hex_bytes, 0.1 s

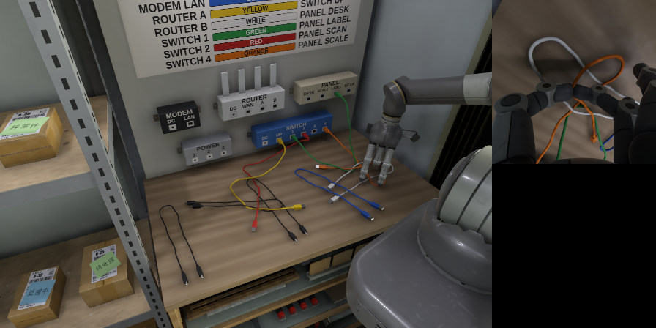R 450 678 896, -7 100 -3, -45 -5 -89, 0, tips 0 -13 158, 30 94 176, 0 7 160, -30 95 176. Base. Camera 711, -2 59 81, 100 4 0

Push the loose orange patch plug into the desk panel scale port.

800800800800800800FFF800800800800800800800800800800800800800800800
